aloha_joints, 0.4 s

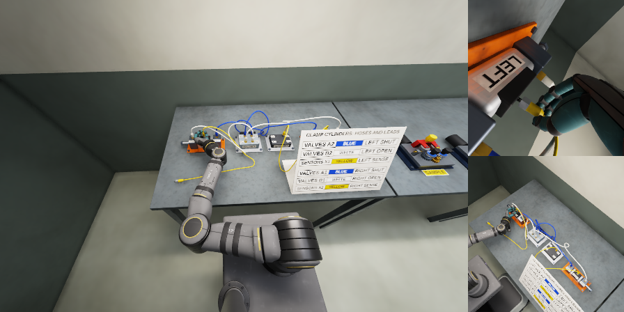R joints -88 101 -79 103 11 -49 2, 599 285 954, 98 -9 -16, 9 100 0, 3, tips 12 28 104, 20 47 105, 5 41 103. Torso joints 581. Base. Camera 12 156 1543, 59 -3 -81, -6 -100 0
[-1.532, 1.768, -1.385, 1.794, 0.185, -0.849, 0.031, 0.04, 0.012, 0.028, 0.104, 0.020, 0.047, 0.105, 0.005, 0.041, 0.103, 0.581, 0.000, 0.000, 0.000]

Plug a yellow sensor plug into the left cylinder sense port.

[-1.532, 1.768, -1.385, 1.793, 0.186, -0.848, 0.031, 0.00, 0.015, 0.051, 0.095, 0.017, 0.034, 0.100, 0.004, 0.034, 0.100, 0.580, 0.000, 0.000, 0.000]
